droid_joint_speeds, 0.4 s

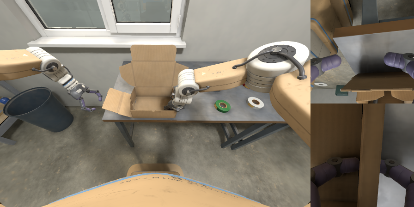R joints 96 5 -120 88 -58 -17 -98, 468 -111 3, 36 0 -93, 2 -100 1, 5, tips 0 -10 129, 0 12 130. L joints 101 36 -132 58 -51 52 -65, 460 330 58, -11 -46 -88, 99 -15 -5, 53, tips 0 35 133, 0 -34 133. Torso joints 433. Base. Head 0 52. Camera 100 2 535, 62 0 -79, 0 -100 0

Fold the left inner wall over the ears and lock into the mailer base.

[0.01, 0.01, 0.01, 0.02, -0.01, 0.00, 0.01, 1.00, 0.000, 0.028, -0.020, 0.000, -0.041, -0.030, -0.07, 0.31, 0.54, 0.70, 0.18, -0.60, 0.29, 0.58, 0.000, 0.000, 0.000, 0.000, 0.000, 0.000, 0.000, 0.000, 0.000, 0.000, 0.00, 0.00]
